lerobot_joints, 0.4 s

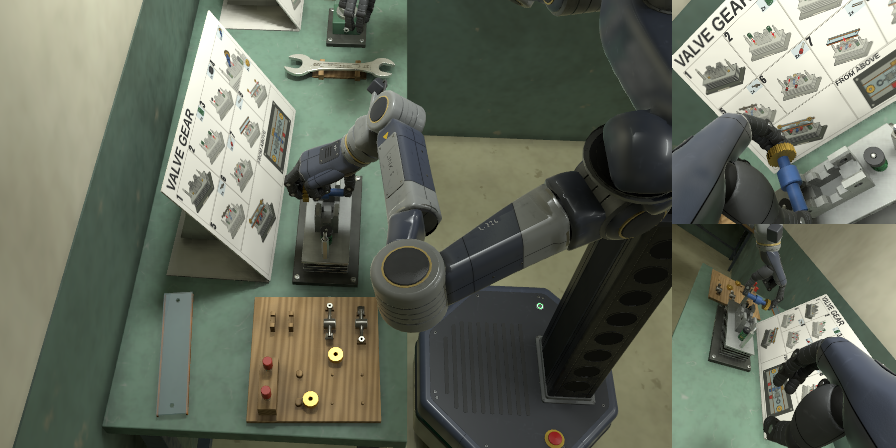R joints 77 55 -54 86 101 -98 -64, 431 -332 223, 12 27 -96, 37 88 29, 32, tips 15 24 124, 24 70 125, 6 70 125, -10 40 66, -21 39 59. L joints 22 82 -97 104 43 -82 88, 483 25 154, 0 0 -100, -100 -1 0, 66, tips 15 -6 125, 24 -87 126, 7 -87 125, -10 -43 56, -22 -42 51. Torso joints 666. Base. Camera 417 814 1217, 3 -56 -83, -100 -5 0
{"right_j1.pos": 77.3, "right_j2.pos": 55.0, "right_j3.pos": -54.0, "right_j4.pos": 86.2, "right_j5.pos": 101.3, "right_j6.pos": -97.8, "right_j7.pos": -63.5, "right_grip.pos": 33, "right_thumb_x.pos": 15.0, "right_thumb_y.pos": 23.6, "right_thumb_z.pos": 124.5, "right_index_x.pos": 23.7, "right_index_y.pos": 70.3, "right_index_z.pos": 125.5, "right_middle_x.pos": 6.1, "right_middle_y.pos": 70.3, "right_middle_z.pos": 125.3, "right_ring_x.pos": -9.7, "right_ring_y.pos": 40.1, "right_ring_z.pos": 66.5, "right_little_x.pos": -21.3, "right_little_y.pos": 38.9, "right_little_z.pos": 59.1, "left_j1.pos": 22.1, "left_j2.pos": 81.5, "left_j3.pos": -97.3, "left_j4.pos": 103.8, "left_j5.pos": 42.9, "left_j6.pos": -81.8, "left_j7.pos": 87.7, "left_grip.pos": 69, "left_thumb_x.pos": 15.4, "left_thumb_y.pos": -6.4, "left_thumb_z.pos": 124.5, "left_index_x.pos": 23.9, "left_index_y.pos": -87.4, "left_index_z.pos": 125.6, "left_middle_x.pos": 6.8, "left_middle_y.pos": -87.3, "left_middle_z.pos": 125.4, "left_ring_x.pos": -9.9, "left_ring_y.pos": -43.3, "left_ring_z.pos": 55.6, "left_little_x.pos": -21.9, "left_little_y.pos": -41.9, "left_little_z.pos": 50.9, "t1.pos": 665.5, "forward.pos": 0.0, "left.pos": 0.0, "turn_left.pos": 0.0}

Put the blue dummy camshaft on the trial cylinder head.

{"right_j1.pos": 77.3, "right_j2.pos": 55.0, "right_j3.pos": -54.0, "right_j4.pos": 86.4, "right_j5.pos": 101.4, "right_j6.pos": -97.8, "right_j7.pos": -63.4, "right_grip.pos": 33, "right_thumb_x.pos": 15.1, "right_thumb_y.pos": 23.4, "right_thumb_z.pos": 124.5, "right_index_x.pos": 23.8, "right_index_y.pos": 70.3, "right_index_z.pos": 125.1, "right_middle_x.pos": 6.1, "right_middle_y.pos": 69.9, "right_middle_z.pos": 125.4, "right_ring_x.pos": -9.8, "right_ring_y.pos": 40.4, "right_ring_z.pos": 66.2, "right_little_x.pos": -21.0, "right_little_y.pos": 38.9, "right_little_z.pos": 59.5, "left_j1.pos": 17.9, "left_j2.pos": 78.7, "left_j3.pos": -100.2, "left_j4.pos": 101.4, "left_j5.pos": 39.5, "left_j6.pos": -81.1, "left_j7.pos": 90.9, "left_grip.pos": 53, "left_thumb_x.pos": 16.2, "left_thumb_y.pos": -23.4, "left_thumb_z.pos": 123.4, "left_index_x.pos": 22.6, "left_index_y.pos": -78.7, "left_index_z.pos": 125.5, "left_middle_x.pos": 6.5, "left_middle_y.pos": -77.5, "left_middle_z.pos": 124.3, "left_ring_x.pos": -10.0, "left_ring_y.pos": -43.6, "left_ring_z.pos": 55.4, "left_little_x.pos": -21.4, "left_little_y.pos": -41.4, "left_little_z.pos": 51.3, "t1.pos": 665.3, "forward.pos": 0.0, "left.pos": 0.0, "turn_left.pos": 0.0}
